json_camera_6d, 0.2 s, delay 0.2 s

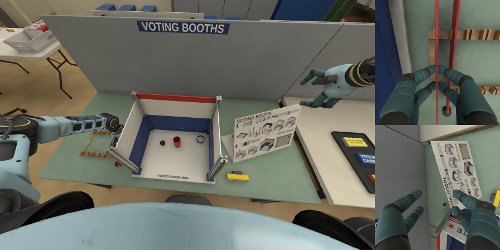R 425 -112 435, 11 4 99, -6 100 -4, 56, tips 19 -37 131, 19 36 131, -19 36 131, -19 -36 131. L -379 103 782, 0 56 83, -100 -7 4, 0, tips 19 6 130, 19 -7 131, -19 -7 131, -19 6 130. Base. Camera 777, 0 -56 -83
{"right": {"position": [0.425, -0.112, 0.435], "rotation": [0.992, 0.053, -0.110, -0.058, 0.998, -0.036], "gripper": 0.056, "thumb": [0.019, -0.037, 0.131], "index": [0.019, 0.036, 0.131], "middle": [-0.019, 0.036, 0.131], "ring": [-0.019, -0.036, 0.131]}, "left": {"position": [-0.379, 0.103, 0.782], "rotation": [-0.082, 0.829, -0.554, -0.997, -0.070, 0.042], "gripper": 0.000, "thumb": [0.019, 0.006, 0.130], "index": [0.019, -0.007, 0.131], "middle": [-0.019, -0.007, 0.131], "ring": [-0.019, 0.006, 0.130]}, "base": [0.000, 0.000, 0.000]}

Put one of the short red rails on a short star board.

{"right": {"position": [0.425, -0.112, 0.434], "rotation": [0.992, 0.054, -0.110, -0.058, 0.998, -0.037], "gripper": 0.057, "thumb": [0.019, -0.037, 0.131], "index": [0.019, 0.037, 0.131], "middle": [-0.019, 0.037, 0.131], "ring": [-0.019, -0.037, 0.131]}, "left": {"position": [-0.391, 0.037, 0.679], "rotation": [-0.082, 0.828, -0.555, -0.997, -0.070, 0.042], "gripper": 0.000, "thumb": [0.019, -0.021, 0.112], "index": [0.019, 0.031, 0.100], "middle": [-0.019, 0.032, 0.099], "ring": [-0.019, -0.029, 0.102]}, "base": [0.000, 0.000, 0.000]}
